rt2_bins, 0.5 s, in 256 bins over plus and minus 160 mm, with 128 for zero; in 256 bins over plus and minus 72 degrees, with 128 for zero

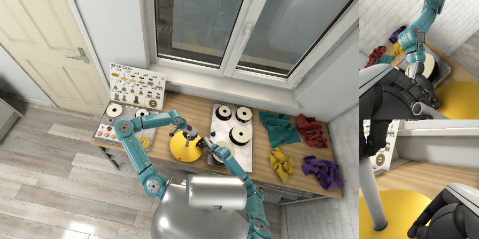R 478 150 48, -28 62 -73, 91 42 1, 0, tips 9 53 118, 19 39 119, 7 45 63. L 448 212 173, 0 0 -100, -26 97 0, 13, tips 16 -32 124, 24 -59 125, 7 -61 125. Base. Camera -47 130 1263, 47 15 -87, 42 -90 7

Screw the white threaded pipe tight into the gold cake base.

0 128 128 128 128 128 128 255 127 118 132 128 138 133 128 127 131 129 128 128 128 128 46 255 128 126 127 128 129 128 128 129 128 128 128 128
